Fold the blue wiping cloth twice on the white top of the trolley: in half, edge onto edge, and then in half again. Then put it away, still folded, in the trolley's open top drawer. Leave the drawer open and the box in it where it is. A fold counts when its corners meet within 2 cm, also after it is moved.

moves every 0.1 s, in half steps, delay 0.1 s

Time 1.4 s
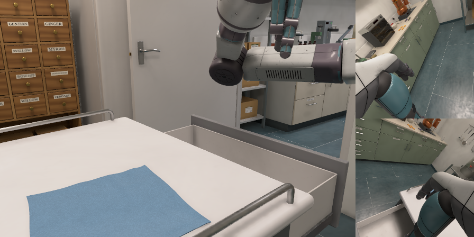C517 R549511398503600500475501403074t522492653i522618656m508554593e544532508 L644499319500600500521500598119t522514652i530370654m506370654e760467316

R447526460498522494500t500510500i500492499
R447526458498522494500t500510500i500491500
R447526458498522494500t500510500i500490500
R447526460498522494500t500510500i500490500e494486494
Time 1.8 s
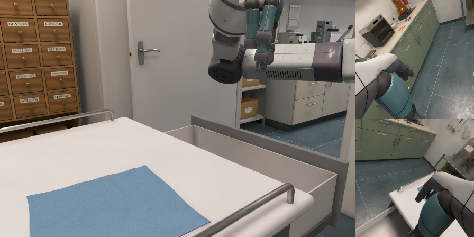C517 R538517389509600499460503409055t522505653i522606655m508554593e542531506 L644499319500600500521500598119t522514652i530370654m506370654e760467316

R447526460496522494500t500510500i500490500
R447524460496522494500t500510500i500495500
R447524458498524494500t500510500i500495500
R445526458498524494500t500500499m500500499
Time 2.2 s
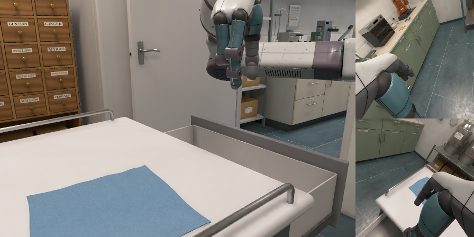C517 R527523380515599496445505416038t522517654i522596655m508554593e540528503 L644499319500600500521500598119t522514652i530370654m506370654e760467316

R445526458498522496500t500502499i500492499m500500496
R447526460498522496500t500501500i500499500m500500501
R447526460496522494500t500501500i500500501m500500502e488488475
R447526458496522494500t500504500i500498500m500500501e488486475
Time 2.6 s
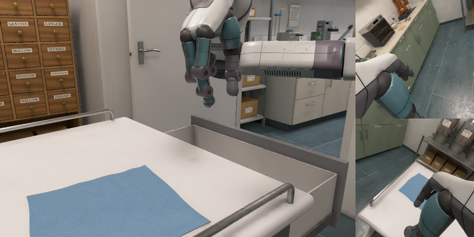C517 R515529371519598493432508427032t521520653i522592654m508554592e537526497 L644499319500600500521500598119t522514652i530370654m506370654e760467316

R447526460498524494500t500501500i500501500m500501500
R447528458498524494500t500502500
R449532460498524494500m500500501
R452538464498524494500
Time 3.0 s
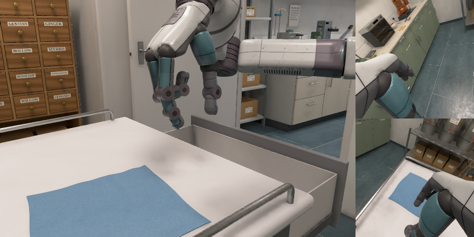C517 R504534361523597488421512439031t522522653i522593655m508555593e534524490 L644499319500600500521500598119t522514652i530370654m506370654e760467316

R460546471498520496500
R472554478498512498500
R481554487
R490550493
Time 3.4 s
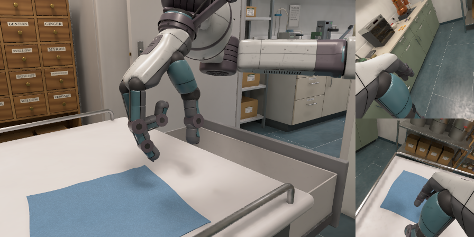C517 R496545355525596485415514449031t522523653i522593655m508554593e532523486 L644499319500600500521500598119t522514652i530370654m506370654e760467316

R498534498
R500514500
hold
hold
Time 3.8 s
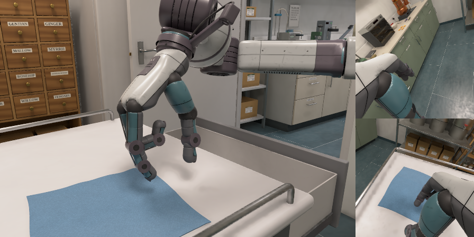C517 R495551355525596485415514449031t522523653i522593655m508554593e533524487 L644499319500600500521500598119t522514652i530370654m506370654e760467316

R507498492
R511500487
R509500489
hold
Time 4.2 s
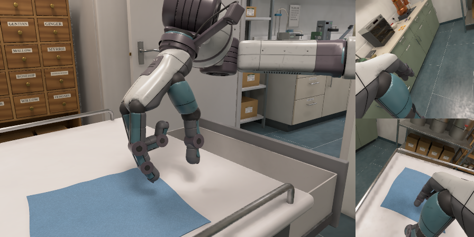C517 R497551353524596485415514449031t522523653i522593655m508554593e532524486 L644499319500600500521500598119t522514652i530370654m506370654e760467316

hold
hold
R500502500
R500508500
R500510500
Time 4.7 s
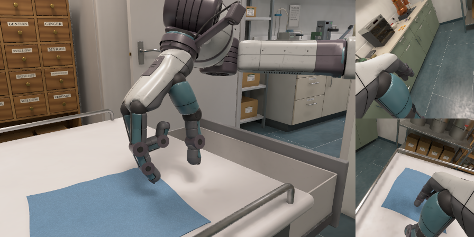C517 R497551353525596485415514449031t522523653i522593655m508554593e532524486 L644499319500600500521500598119t522514652i530370654m506370654e760467316

R500510500
R500512500
R500512502
R500512502
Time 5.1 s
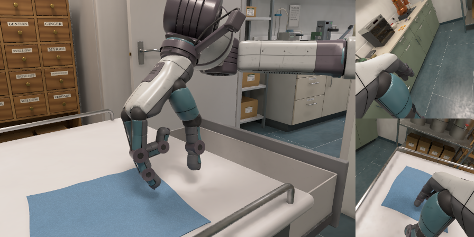C517 R497554353525596485415514449031t522523653i522593655m508554593e532524486 L644499319500600500521500598119t522514652i530370654m506370654e760467316

R500510500
R500510498
R500510500
R500512500
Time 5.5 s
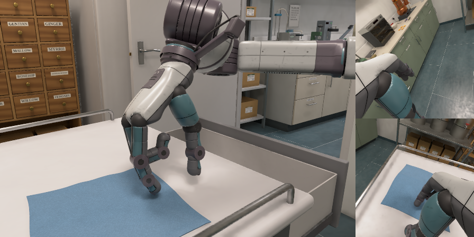C517 R497556353525596485415514449031t522523653i522593655m508554593e532524487 L644499319500600500521500598119t522514652i530370654m506370654e760467316

R500512500
R500512500
R500500500
Ri499500500
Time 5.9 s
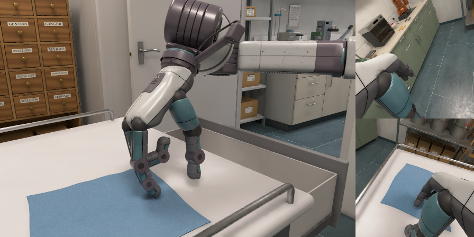C517 R497557353524596484415513449031t522523653i522593655m508554593e533524487 L645498319500600500521500598119t522514652i530370654m506370654e760467316

hold
hold
hold
hold
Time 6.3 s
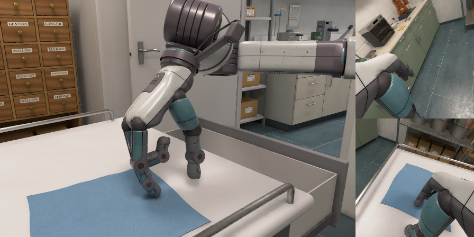C517 R497557353524596485415514449031t522523653i522593655m508554593e533524487 L644499319500600500521500598119t522514652i530370654m506370654e760467316

R500504500
R502508502
R513508513
R526508524500498498500
R540508535500496498500
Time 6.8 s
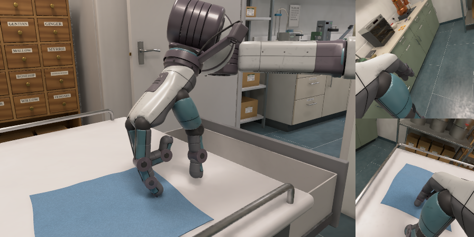C517 R499557355524596484415513449031t522523653i521594655m508554593e533525488 L645499319500600500521500598119t522514652i530370654m506370654e760467316

R547508544502494498500i500499500
R551508548502492498500
R550508550502492496500e526502550
R550508550502494496500i500498500
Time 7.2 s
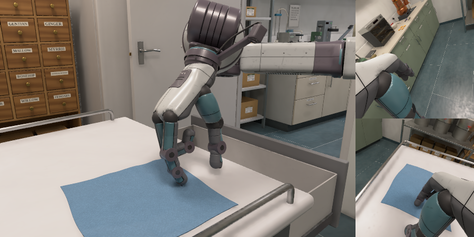C517 R509557364524596485417512445031t522523653i522594655m508554593e537527498 L645499319500600500521500598119t522514652i530370654m506370654e760467316

R550508550502494496500
R550508550502494496500
R548508552502492496500i500497500
R547508550502492496500
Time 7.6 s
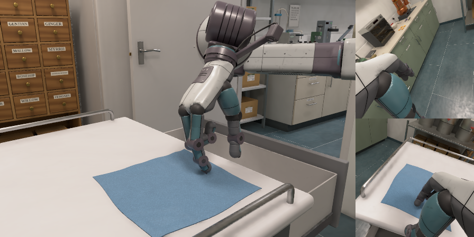C517 R519557374524596486420512441031t522523653i522594655m508554593e544528509 L645499319500600500521500598119t522514652i530370654m506370654e760467316

R543508547502494496500e533504545
R535508537504496496500
R526508528504496496500
R513508515
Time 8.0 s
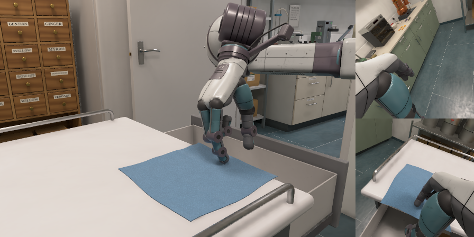C517 R527557383525596487422512438031t522523653i522593655m508554593e551530518 L645498319500600500521500598119t522514652i530370654m506370654e760467316

hold
R502508500
R502508500502500496500i499498500
R502506502500500498500
R504496502496500504500
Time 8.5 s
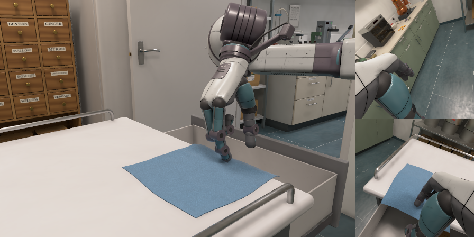C517 R528557384525596488423512438031t522523653i522593655m508554593e552531520 L644499319500600500521500598119t522514652i530370654m506370654e760467316

R504486504491500511500
R504490504485500519500i499500500
R506502504478500524500i500501500
R506510504476500528500
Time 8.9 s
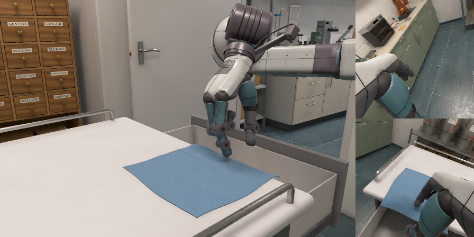C517 R528556385517597481422501437030t522523653i522592655m508554593e556533524 L644499319500600500521500598119t522514652i530370654m506370654e760467316

R504512502476500528500e549530546
R504514502478502528500
R502514502478502528500
R502512502476500528500
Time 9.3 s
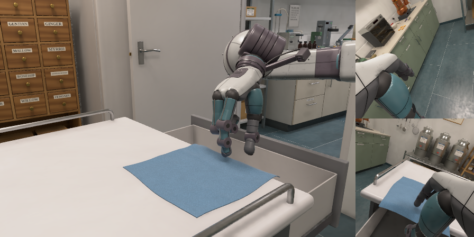C517 R528558385496593465425474440031t522523653i522593655m508554593e566540533 L644499319500600500521500598119t522514652i530370654m506370654e760467316

R502514502476500528500
R500514500476500528500
R496514496478500524500
R485512487487500515500
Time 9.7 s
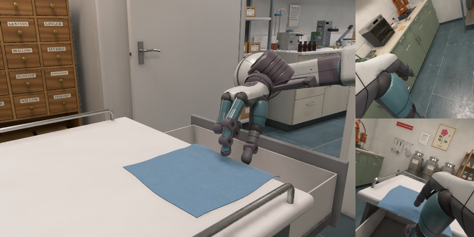C517 R527561384477583449433448447031t522523653i522593655m508554593e578556538 L644498319500600500521500598119t522514652i530370654m506370654e760467316

R477508480e487512485
R479494482e473484484
R487478491502500498500e475478490
R494466498
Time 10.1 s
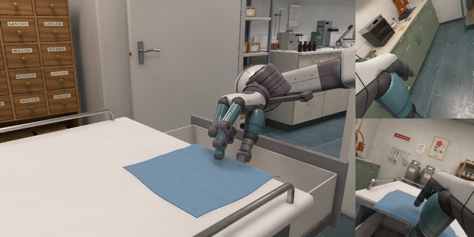C517 R523561381471578444437441450031t522523653i522593655m508554593e578561536 L644498319500600500521500598119t522514652i530370654m506370654e760467316

R500466500502500498500t500501500i500498500
R502480500
R504494502t500505500i500495499m500500497
R504502504t500502500i500497500m500501500
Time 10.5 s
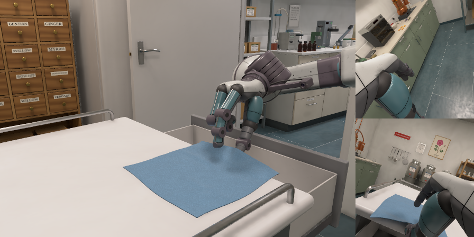C517 R523555380473579445436443449029t522523653i522592655m508554593e574557535 L644499319500600500521500598119t522514652i530370654m506370654e760467316

R504504504t500504500i501496500m500500501
R504504502t499503500i500496500
R506504502t499505500i500495500
R506504502i500496500
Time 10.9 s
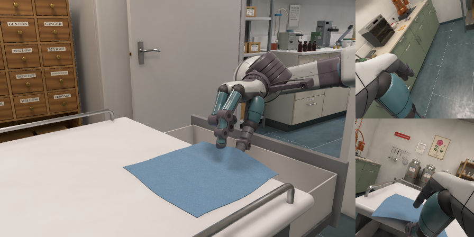C517 R523556381472579445436442449023t522527653i523587655m509554593e575558535 L644499319500600500521500598119t522514652i530370654m506370654e760467316

R504502504t500505500i500496500
R504502504i500496500
R504504504t500504500i500496500
Rt500504500i500496500
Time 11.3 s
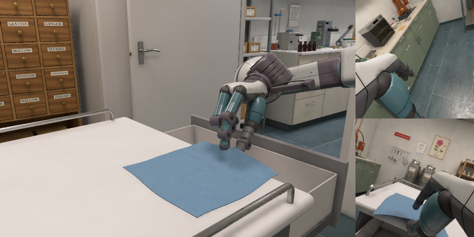C517 R524556382472579445436442449015t521533653i523582655m509554593e577558536 L644499319500600500521500598119t522514652i530370654m506370654e760467316

Rt500504500
R500500500t500501500i500498500m500500499
Rt501505499i501494499m500500497
Rt500502500i500498500m500501500
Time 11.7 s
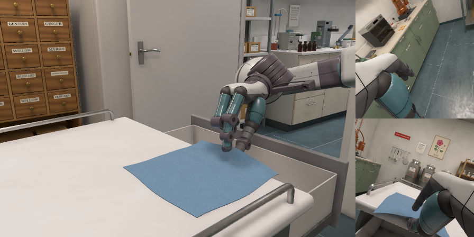C517 R525557382472579445436442449009t521537653i523578655m509554593e577559537 L644499319500600500521500598119t522514652i530370654m506370654e760467316

Rt500503500i501496500m500500501
Rt499502501
Rt500504500i501496500
Rt500504500i500496500
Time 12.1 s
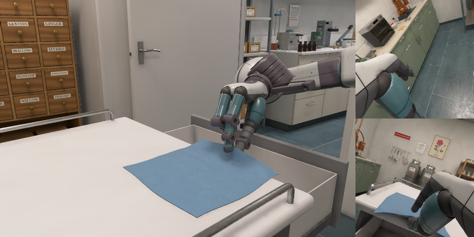C517 R525557382472579445436443449004t521540653i524573655m509554593e577559537 L644499319500600500521500598119t522514652i530370654m506370654e760467316

Rt500505500i500496500
Rt500504500i500496500
Rt500505500i501496500
Rt500505500i501496500
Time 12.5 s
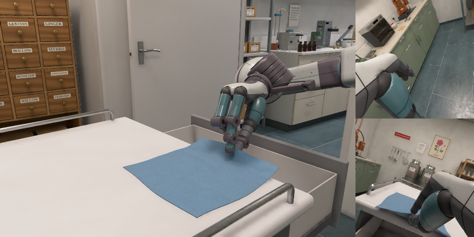C517 R525557382472579445436443449000t522545653i525569655m509554593e577559537 L644499319500600500521500598119t522514652i530370654m506370654e760467316

Rt500505500i501496500
Rt499506500i500495499
Rt500507499i501494498
Rt500505499i500496499
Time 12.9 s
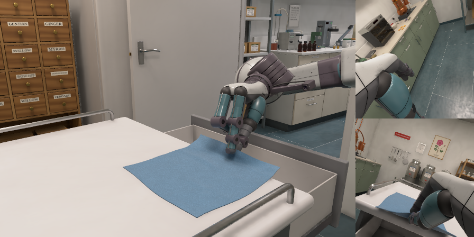C517 R525557382472579445436443449000t521548654i525567656m509554593e577559537 L644499319500600500521500598119t522514652i530370654m506370654e760467316

Rt501508497i501492498m500500498
R500500500500500498500t501509497i501490497m500499496
R496498496509500489500
R490496493515500481500m500500496
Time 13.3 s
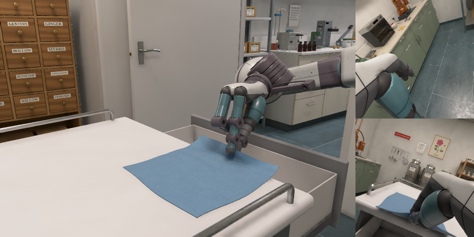C517 R525557382473579445436443449000t521548654i525566656m509554591e577558537 L644499319500600500521500598119t522514652i530370654m506370654e760467316

R489496491520500475500m500500496
R489496491522500472500m500500496
R489496491524500472500m500500496
R487496491522500474500m500500497
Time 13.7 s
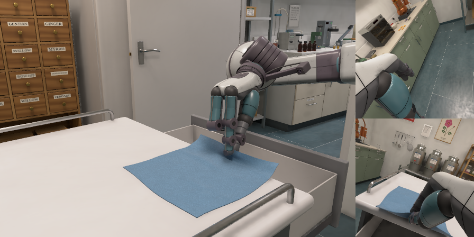C517 R523556381488589457427463442000t521548654i525566656m509554585e566545532 L644499319500600500521500598119t522514652i530370654m506370654e760467316

R487498491522500474500m500501497e449452458
R487498489522500472500e449456454 Le500500500
R487498489524500472500m500501498
R485498489524502474500
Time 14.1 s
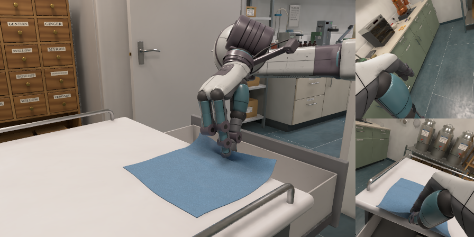C517 R522556380508596473422489438000t521548654i525566656m509555582e556534524 L644498319500600500521500598119t522514652i530370654m506370654e760467316

R485498489522500474500
R485500489522500474500
R483498489522500474500
R483500487522500472500
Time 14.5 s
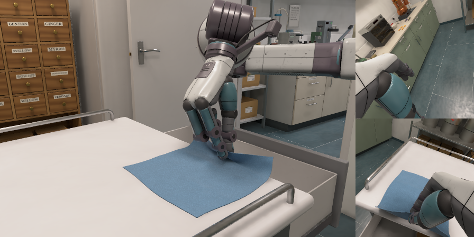C517 R520556378528595489423515439000t521548654i525566656m509555580e546529512 L644499319500600500521500598119t522514652i530370654m506370654e760467316

R481502485522500472500
R481502485524500474500
R479502484524500474500
R475502482522500474500
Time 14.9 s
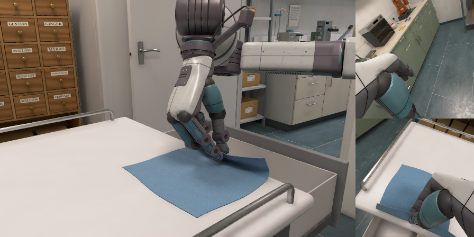C517 R517556376548588504429542443000t521548654i525566656m509555580e537526498 L644499319500600500521500598119t522514652i530370654m506370654e760467316

R470502478522500474500
R466502473522500476500
R462500469517500481500
R460496465511500487500
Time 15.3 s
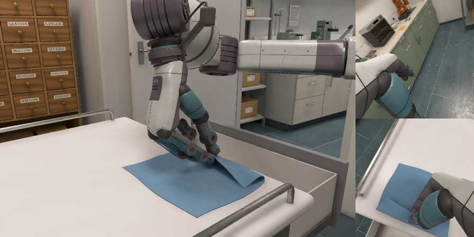C517 R511555372565574518440564452000t521548654i525566656m509555580e531523481 L644499319500600500521500598119t522514652i530370654m506370654e760467316

R462494469507500492500
R468494476
R481496487
hold
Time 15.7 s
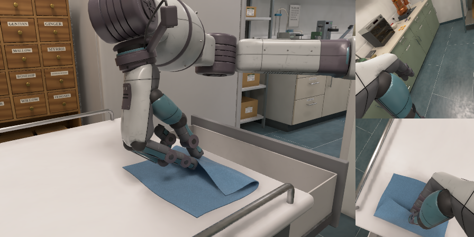C517 R503554365570568522445571456000t521548654i525566656m509555580e527522468 L644499319500600500521500598119t522514652i530370654m506370654e760467316

hold
hold
R485500487
R468502474
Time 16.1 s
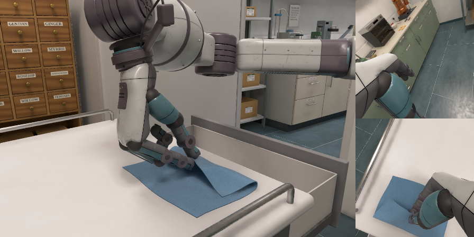C517 R503554365569569522444570456000t521548654i525566656m509555580e527522467 L644499319500600500521500598119t522514652i530370654m506370654e760467316

R459506463500498500500
R457510463
R462508469
R470506476500500500500
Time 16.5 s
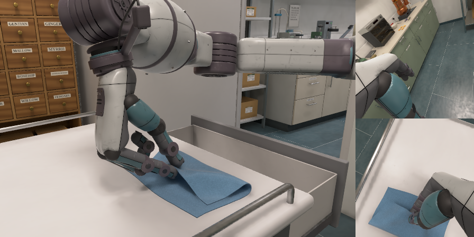C517 R494555358570568522445571456000t521548654i525566656m509555580e525521457 L644499319500600500521500598119t522514652i530370654m506370654e760467316

R483502487t501505498i501495499m500500503
Rt501498499i500503500m500500507
R500496500t500493499i498511500m500500507
R500492500t500494499i498515501m500501508
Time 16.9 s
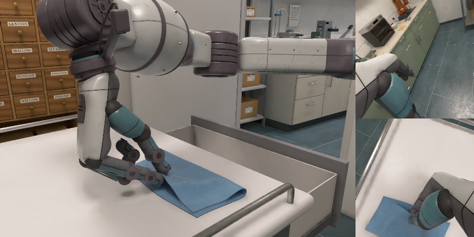C517 R490556354570568523445571456000t521546654i525565655m509555584e525520452 L644499319500600500521500598119t522514652i530370654m506370654e760467316

R496492496m500500506
R491492491t500502500i500498499
R483488487t501500500i500497499
R477482482t500499500
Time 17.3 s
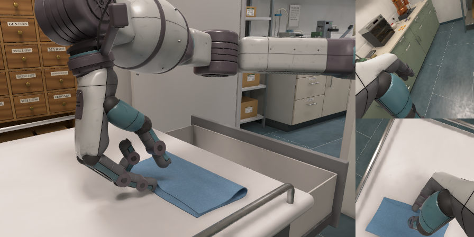C517 R489554354570568522445571456005t521542653i523578656m509555592e525519450 L644499319500600500521500598119t522514652i530370654m506370654e760467316

R481472485t500494500i499504499
R491466487500502502500t500491500i499508499
R503468492500510506500t500490500i499510500
R514478497499520510500t500489500i498511500
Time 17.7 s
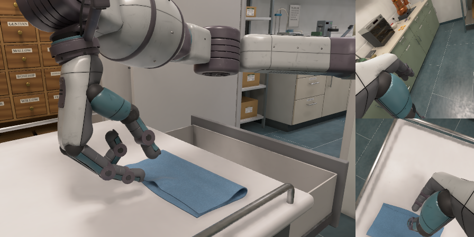C517 R486548350570568522444570456010t521537653i523579654m509555593e525517444 L644499319500600500521500598119t522514652i530370654m506370654e760467316

R524488500499528514500t500489500i498511500
R530494502499532516500i499507500
R534498500497532516500
R534498500497532514500
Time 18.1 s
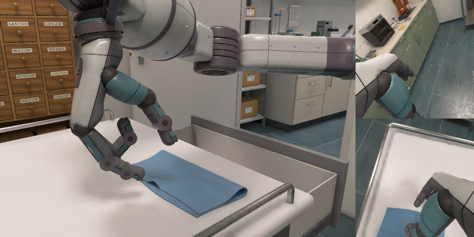C517 R490545349565575508430564468029t521524653i522592655m509555593e525518452 L644499319500600500521500598119t522514652i530370654m506370654e760467316

R534498500497532514500
R534498500499532514500
R536500501499532514500
R536500501497532514500
